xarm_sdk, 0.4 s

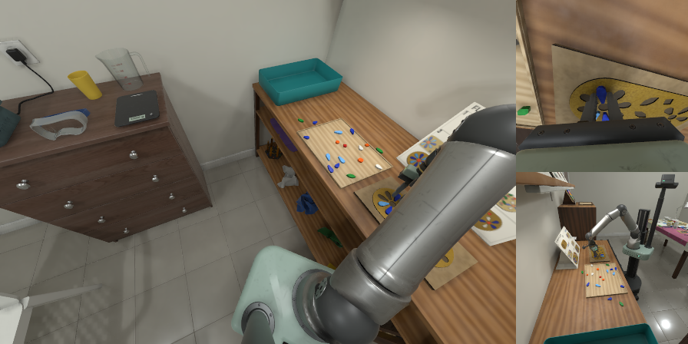R 488 -219 32, -25 12 -96, -42 -91 0, 18. Base. Camera -1 177 641, 52 21 -82, 38 -93 0
arm.set_servo_cartesian([488.3, -219.4, 31.8, -179.9, 15.9, -24.5])
arm.set_gripper_position(137)
base.move(0.0, 0.0, 0.0)

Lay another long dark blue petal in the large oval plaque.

arm.set_servo_cartesian([488.2, -219.5, 32.0, -179.9, 15.9, -24.6])
arm.set_gripper_position(253)
base.move(-0.1, 0.0, 0.0)
